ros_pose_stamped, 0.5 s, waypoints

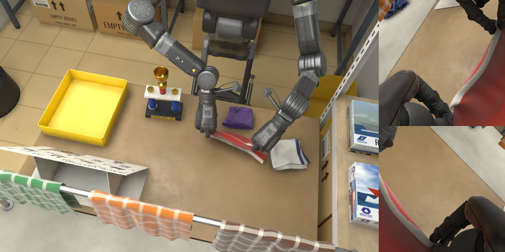R 510 13 101, -11 1 -99, 98 17 -11, 0, tips 15 36 125, 24 50 126, 6 51 126, -10 43 56, -22 42 51. L 529 195 100, -11 -1 -99, -79 61 8, 0, tips 15 -38 125, 21 -45 123, 6 -52 125, -10 -43 56, -22 -42 51. Base. Camera 1177 70 1173, -53 -11 -84, -22 98 1
right_pose: {position: {x: 0.5097, y: 0.0125, z: 0.1009}, orientation: {x: -0.642, y: -0.765, z: 0.033, w: 0.044}}
right_gripper: {position: 0.0000}
right_thumb: {thumb_x: 0.0152, thumb_y: 0.0362, thumb_z: 0.1253}
right_index: {index_x: 0.0239, index_y: 0.0497, index_z: 0.1256}
right_middle: {middle_x: 0.0058, middle_y: 0.0505, middle_z: 0.1255}
right_ring: {ring_x: -0.0100, ring_y: 0.0432, ring_z: 0.0558}
right_little: {little_x: -0.0219, little_y: 0.0418, little_z: 0.0511}
left_pose: {position: {x: 0.5289, y: 0.1945, z: 0.0997}, orientation: {x: 0.439, y: -0.897, z: -0.022, w: 0.052}}
left_gripper: {position: 0.0000}
left_thumb: {thumb_x: 0.0146, thumb_y: -0.0384, thumb_z: 0.1252}
left_index: {index_x: 0.0211, index_y: -0.0448, index_z: 0.1234}
left_middle: {middle_x: 0.0061, middle_y: -0.0516, middle_z: 0.1255}
left_ring: {ring_x: -0.0101, ring_y: -0.0433, ring_z: 0.0558}
left_little: {little_x: -0.0217, little_y: -0.0417, little_z: 0.0507}
base: {forward: 0.0000, left: 0.0000, turn_left: 0.000}

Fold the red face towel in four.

right_pose: {position: {x: 0.4683, y: 0.0127, z: 0.1560}, orientation: {x: -0.643, y: -0.765, z: -0.024, w: -0.027}}
right_gripper: {position: 0.0005}
right_thumb: {thumb_x: 0.0193, thumb_y: 0.0731, thumb_z: 0.1075}
right_index: {index_x: 0.0185, index_y: 0.0327, index_z: 0.1175}
right_middle: {middle_x: 0.0047, middle_y: 0.0346, middle_z: 0.1160}
right_ring: {ring_x: -0.0101, ring_y: 0.0434, ring_z: 0.0556}
right_little: {little_x: -0.0216, little_y: 0.0419, little_z: 0.0512}
left_pose: {position: {x: 0.4874, y: 0.1947, z: 0.1548}, orientation: {x: 0.440, y: -0.897, z: 0.020, w: -0.027}}
left_thumb: {thumb_x: 0.0196, thumb_y: -0.0746, thumb_z: 0.1069}
left_index: {index_x: 0.0192, index_y: -0.0339, index_z: 0.1184}
left_middle: {middle_x: 0.0045, middle_y: -0.0343, middle_z: 0.1156}
left_ring: {ring_x: -0.0103, ring_y: -0.0435, ring_z: 0.0556}
left_little: {little_x: -0.0210, little_y: -0.0408, little_z: 0.0514}
base: {forward: -0.0001, left: -0.0002, turn_left: 0.000}
